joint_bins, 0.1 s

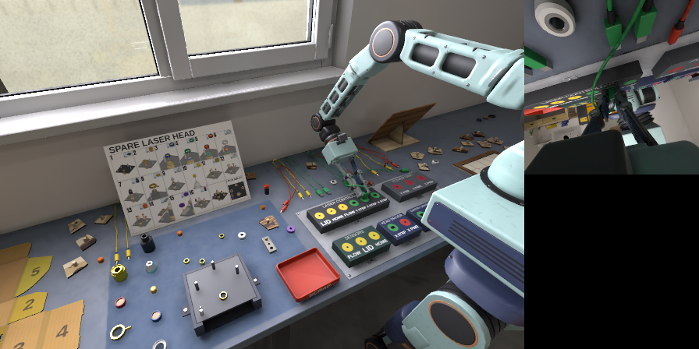R joints -2 75 4 73 1 89 6, 365 43 51, -84 -1 -55, -1 -100 2, 13. Torso joints 451. Base. Camera -118 592 587, 76 -32 -57, -41 -91 -4

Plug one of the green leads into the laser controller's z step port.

128 129 128 128 128 128 128 0 128 128 128 128
